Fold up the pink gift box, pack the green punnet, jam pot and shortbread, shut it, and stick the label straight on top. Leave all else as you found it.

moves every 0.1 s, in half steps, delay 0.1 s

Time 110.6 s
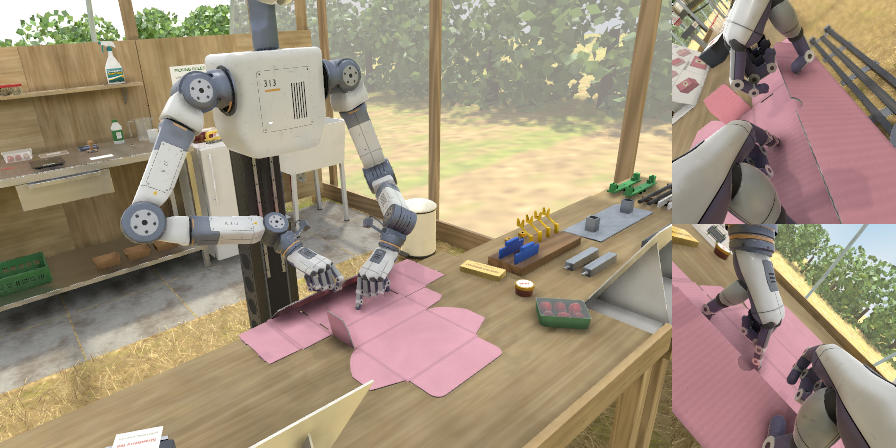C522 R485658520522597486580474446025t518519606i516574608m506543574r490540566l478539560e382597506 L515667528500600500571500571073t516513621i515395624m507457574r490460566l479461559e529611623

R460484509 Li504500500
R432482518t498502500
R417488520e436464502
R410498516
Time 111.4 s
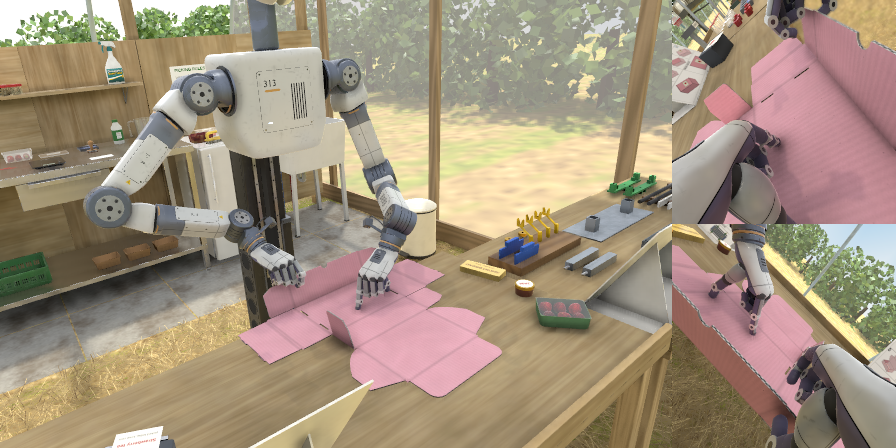C522 R460656525522596485580474446023t516521606i516574608m506543574r490540566l478539560e363586507 L515667528500600500571500571073t516513621i515395624m507457574r490460566l479461559e529611623

R502502498t501499500
Li504497499
hold
Li504497498
Li504496498
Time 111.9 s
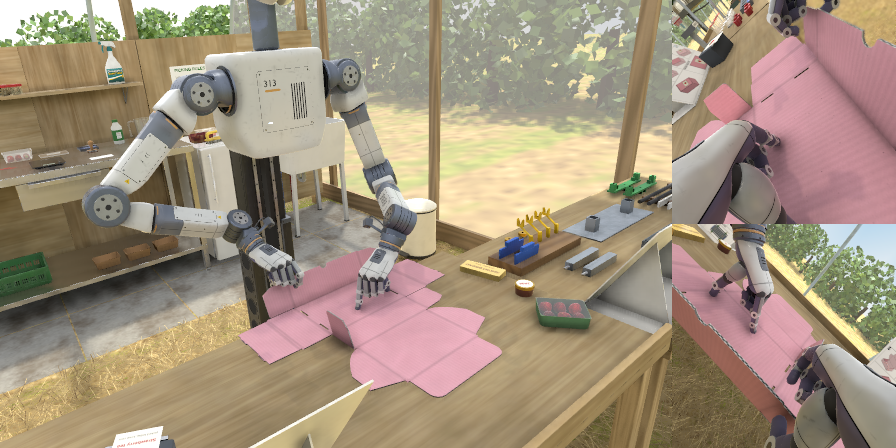C522 R460656525522597485580474446024t516520606i516574608m506543574r490540566l478539560e362585507 L515667528500600500571500571073t516513621i515394623m507457574r490460566l479461559e529611623

hold
Li504496498
Li504496498
hold
hold
Li504495498
hold
hold
Lt496495501i504495498
hold
hold
Li503495498
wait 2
Lt496495501
hold
R496496496498500498500 Li502496498
R476482493492504488500
R458468489485508478500 Li502496498
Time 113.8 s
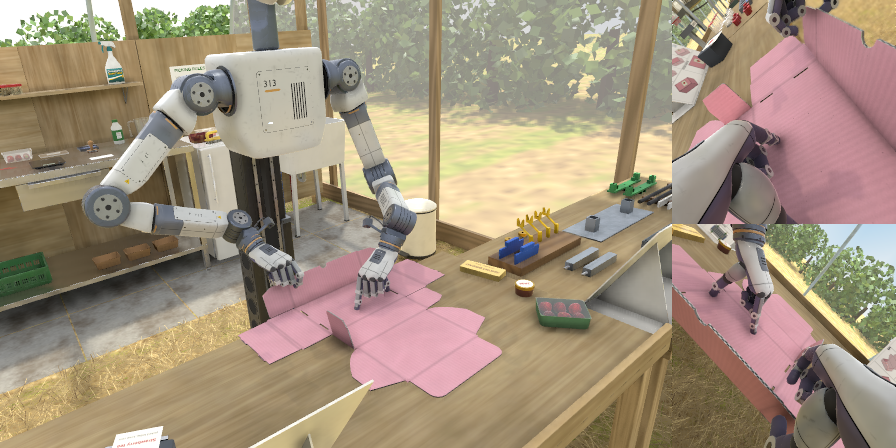C522 R460656525522596485580473446024t516520606i516574608m506543574r490540566l478539560e362585507 L515667528501600500571499570074t516513622i516392623m507457574r490460566l479461559e529611623

R448462487481510475500 Li502496498
R452466487481510475500
R462484489483508478500e482482506 Li502496498
R472508491488506484500 Li502496498
